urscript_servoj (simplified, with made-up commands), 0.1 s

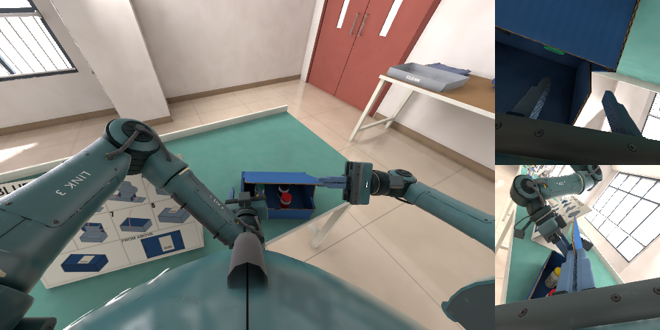R joints 23 64 -43 94 161 -68 24, 398 -201 203, 2 100 1, 64 -2 77, 2. L joints 83 1 -130 113 11 -104 140, 434 6 117, 94 2 -35, -7 99 -11, 75. Torso joints 437. Base. Head 0 46. Camera 110 0 566, 70 0 -72, 0 -100 0
right: servoj([0.4067, 1.1205, -0.7558, 1.6493, 2.8131, -1.1829, 0.4174])
right: rq_move(250)
left: servoj([1.4462, 0.0182, -2.2723, 1.9710, 0.1906, -1.8167, 2.4504])
left: rq_move(82)
set_torso([0.437])
set_base([0.000, 0.000, 0.0000])
set_head([-0.0004, 0.8009])

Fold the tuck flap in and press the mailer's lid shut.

right: servoj([0.4082, 1.1205, -0.7574, 1.6481, 2.8106, -1.1838, 0.4208])
right: rq_move(254)
left: servoj([1.4463, 0.0205, -2.2671, 1.9782, 0.1969, -1.8169, 2.4474])
